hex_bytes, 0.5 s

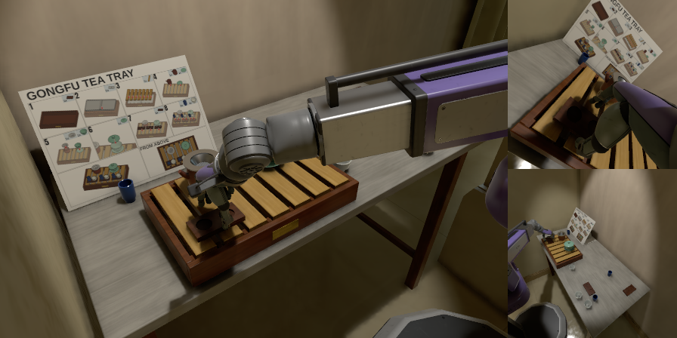R -93 474 527, 0 100 0, -56 0 83, 70, tips 15 5 122, 24 90 123, 7 90 123, -9 31 78, -18 32 70. Base. Camera 575, -2 58 82, 100 3 0

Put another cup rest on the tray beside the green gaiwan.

6A188B3E18017FF8973FF800800800800800800800800800800800800800800800800800800
